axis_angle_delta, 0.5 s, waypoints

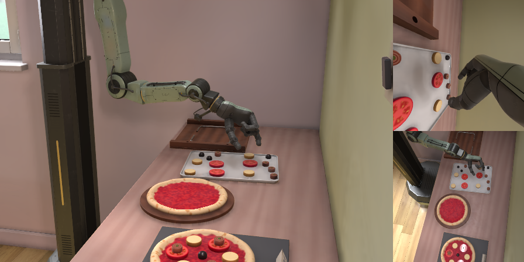R 628 -180 887, 41 -60 -69, 82 57 0, 41, tips 19 14 149, 20 97 150, 8 53 89, -13 48 80. Camera 703 -1716 1404, -16 94 -30, 99 17 0

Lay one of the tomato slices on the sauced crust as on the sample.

position: 0.6 1.1 -6.9; rotation: 0.96 0.28 -0.06 0.1; gripper: 4.2; thumb: 0.0 0.0 0.0; index: 0.0 0.0 0.0; middle: 0.0 0.0 -0.1; ring: 0.0 0.0 0.1
